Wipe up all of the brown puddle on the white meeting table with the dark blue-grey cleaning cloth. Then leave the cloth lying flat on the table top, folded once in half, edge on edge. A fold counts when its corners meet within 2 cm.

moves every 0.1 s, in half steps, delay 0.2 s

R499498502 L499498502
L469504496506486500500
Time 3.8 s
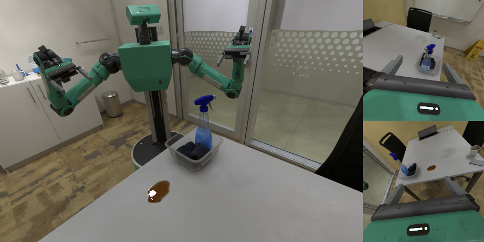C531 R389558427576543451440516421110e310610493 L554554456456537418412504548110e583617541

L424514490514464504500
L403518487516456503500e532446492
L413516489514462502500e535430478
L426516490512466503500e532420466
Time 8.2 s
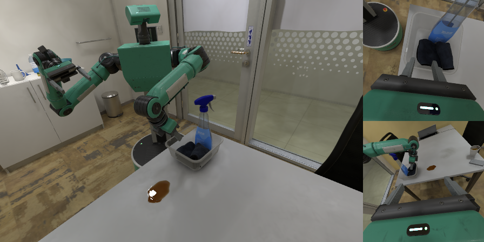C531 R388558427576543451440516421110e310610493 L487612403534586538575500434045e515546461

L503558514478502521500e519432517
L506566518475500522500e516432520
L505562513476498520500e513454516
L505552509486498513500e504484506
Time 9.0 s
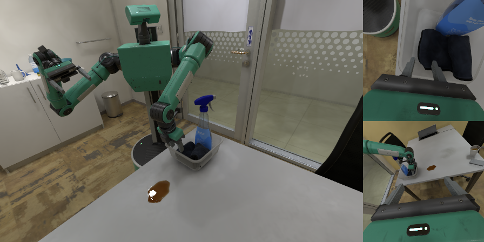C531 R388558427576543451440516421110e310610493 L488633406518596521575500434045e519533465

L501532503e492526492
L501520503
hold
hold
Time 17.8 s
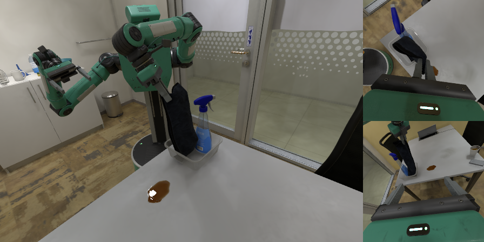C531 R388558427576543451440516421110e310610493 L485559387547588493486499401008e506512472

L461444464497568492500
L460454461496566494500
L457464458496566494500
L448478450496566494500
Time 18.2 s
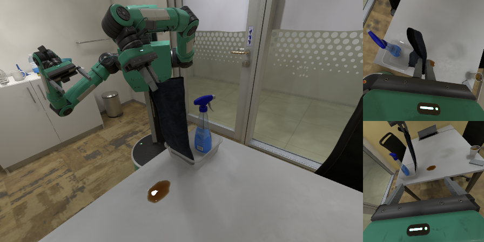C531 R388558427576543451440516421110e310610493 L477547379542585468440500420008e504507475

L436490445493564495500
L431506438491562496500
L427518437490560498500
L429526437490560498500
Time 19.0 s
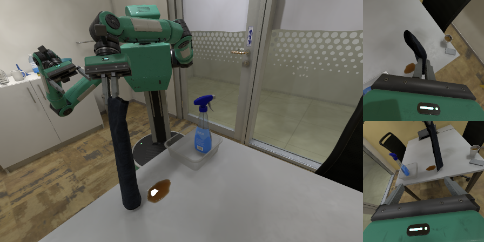C531 R388558427576543451440516421110e310610493 L450551354505578438400501492008e495520468

hold
hold
hold
L500500504
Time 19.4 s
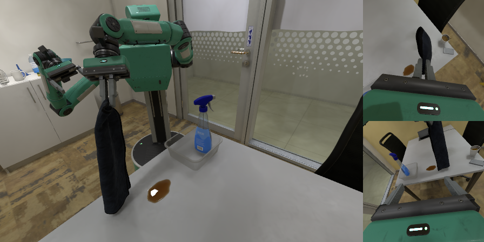C531 R388558427576543451440516421110e310610493 L450550354505577437400500493008e495520468

L500500504500502500500
hold
hold
hold
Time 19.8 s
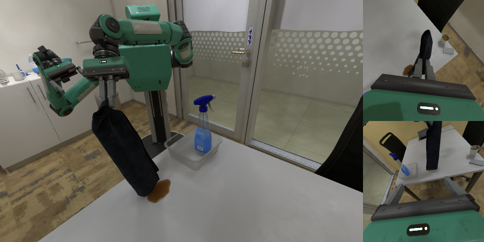C531 R388558427576543451440516421110e310610493 L450551354504578437400500494008e496520468

hold
hold
hold
hold
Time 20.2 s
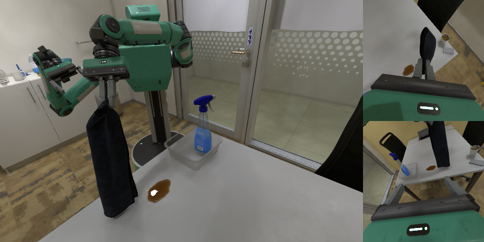C531 R388558427576543451440516421110e310610493 L450551354504578437400500494008e496521468

hold
hold
hold
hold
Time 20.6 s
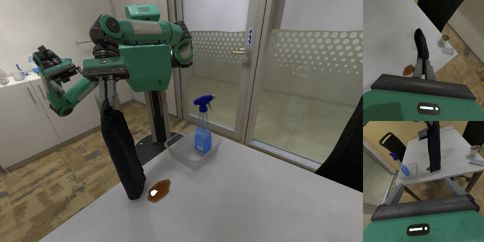C531 R388558427576543451440516421110e310610493 L450551354504578437400500494008e496521468

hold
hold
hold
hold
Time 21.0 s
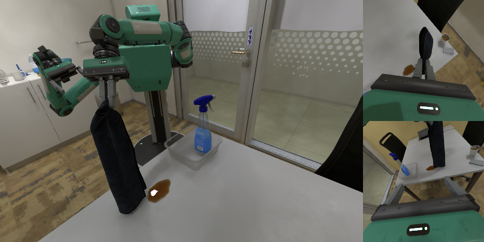C531 R388558427576543451440516421110e310610493 L450551354504578437400500494008e496521468

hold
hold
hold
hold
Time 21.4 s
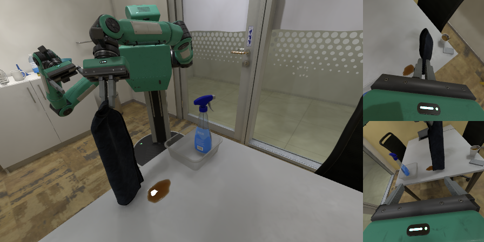C531 R388558427576543451440516421110e310610493 L450551354504578437400500494008e496521468

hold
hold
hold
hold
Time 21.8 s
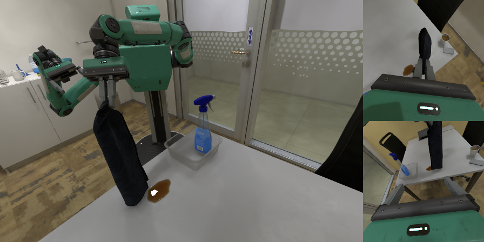C531 R388558427576543451440516421110e310610493 L450551354504578437400500494008e496521468

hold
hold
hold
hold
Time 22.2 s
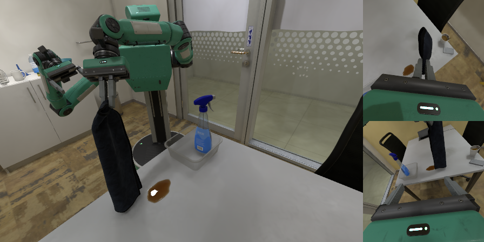C531 R388558427576543451440516421110e310610493 L450551354504578437400500494008e496521468

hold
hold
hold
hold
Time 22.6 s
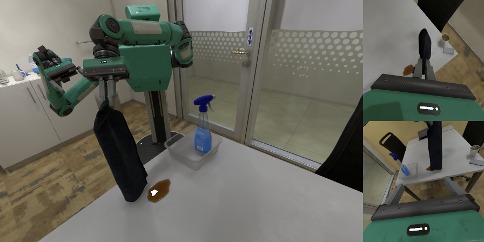C531 R388558427576543451440516421110e310610493 L450551354504578437400500494008e496521468

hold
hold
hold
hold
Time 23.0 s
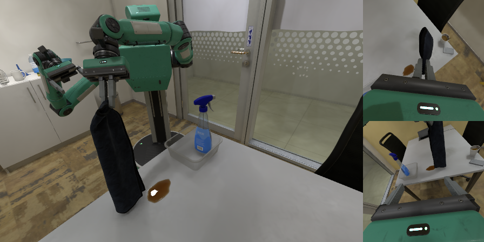C531 R388558427576543451440516421110e310610493 L450551354504578437400500494008e496521468

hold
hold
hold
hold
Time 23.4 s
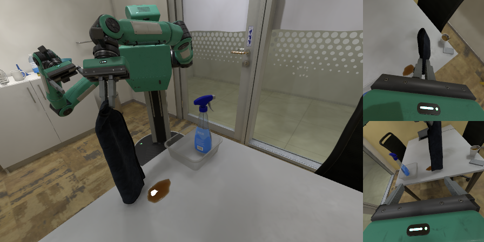C531 R388558427576543451440516421110e310610493 L450551354504578437400500494008e496521468

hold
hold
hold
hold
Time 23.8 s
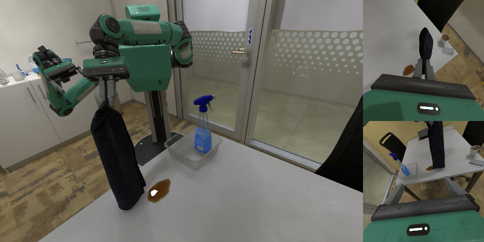C531 R388558427576543451440516421110e310610493 L450551354504578437400500494008e496521468

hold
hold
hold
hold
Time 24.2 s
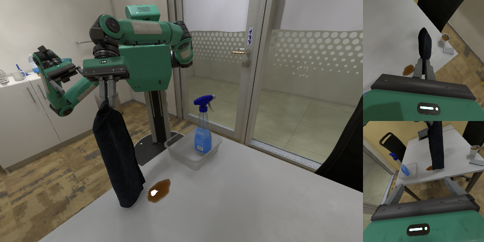C531 R388558427576543451440516421110e310610493 L450551354504578437400500494008e496521468

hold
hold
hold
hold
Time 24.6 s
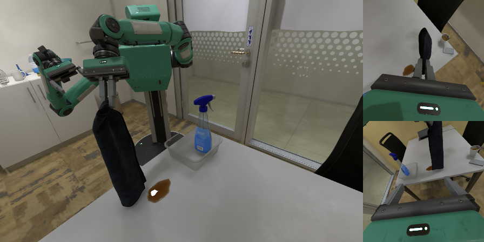C531 R388558427576543451440516421110e310610493 L450551354504578437400500494008e496521468

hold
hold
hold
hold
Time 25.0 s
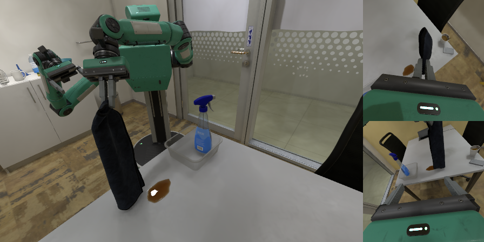C531 R388558427576543451440516421110e310610493 L450551354504578437400500494008e496521468

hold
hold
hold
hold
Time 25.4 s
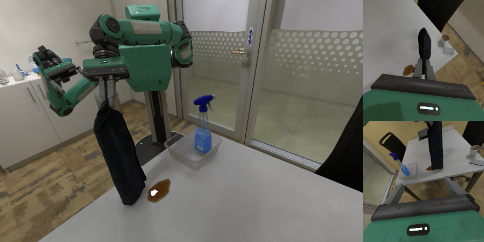C531 R388558427576543451440516421110e310610493 L450551354504578437400500494008e496521468

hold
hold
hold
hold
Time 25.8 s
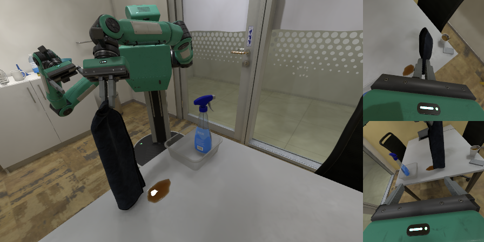C531 R388558427576543451440516421110e310610493 L450551354504578437400500494008e496521468

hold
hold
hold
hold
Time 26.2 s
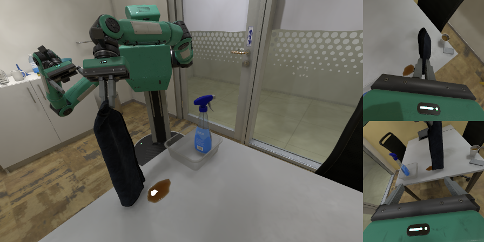C531 R388558427576543451440516421110e310610493 L450551354504578437400500494008e496521468

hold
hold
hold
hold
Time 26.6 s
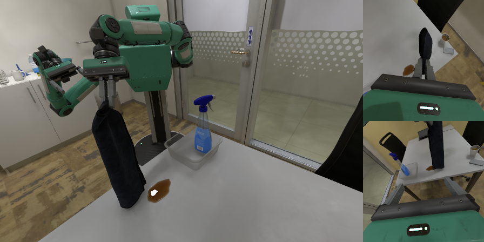C531 R388558427576543451440516421110e310610493 L450551354504578437400500494008e496521468

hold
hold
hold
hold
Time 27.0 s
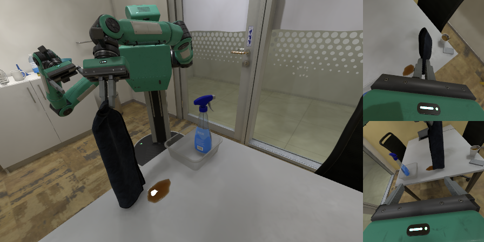C531 R388558427576543451440516421110e310610493 L450551354504578437400500494008e496521468

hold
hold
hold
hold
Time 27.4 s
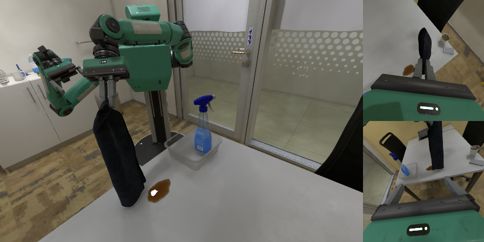C531 R388558427576543451440516421110e310610493 L450551354504578437400500494008e496521468

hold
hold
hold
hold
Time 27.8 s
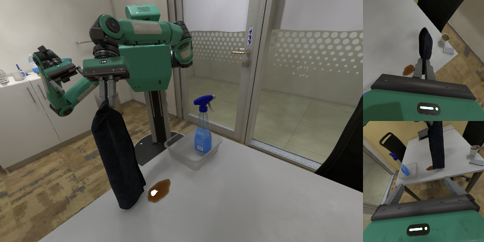C531 R388558427576543451440516421110e310610493 L450551354504578437400500494008e496521468

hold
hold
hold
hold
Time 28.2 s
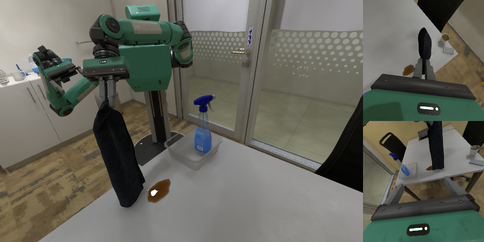C531 R388558427576543451440516421110e310610493 L450551354504578437400500494008e496521468

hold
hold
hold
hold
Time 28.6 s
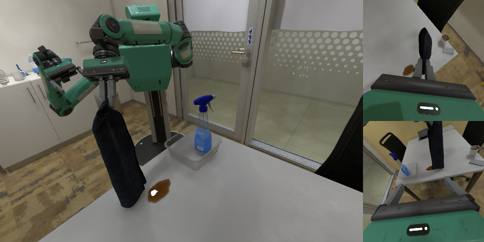C531 R388558427576543451440516421110e310610493 L450551354504578437400500494008e496521468

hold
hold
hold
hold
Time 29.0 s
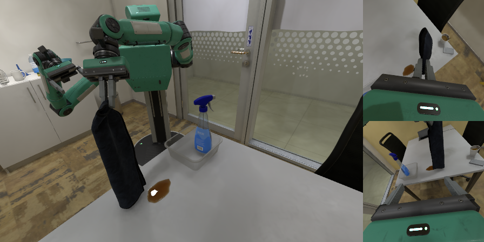C531 R388558427576543451440516421110e310610493 L450551354504578437400500494008e496521468

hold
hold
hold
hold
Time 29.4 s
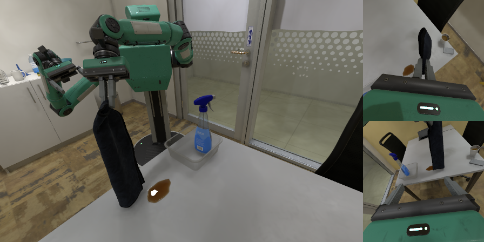C531 R388558427576543451440516421110e310610493 L450551354504578437400500494008e496521468

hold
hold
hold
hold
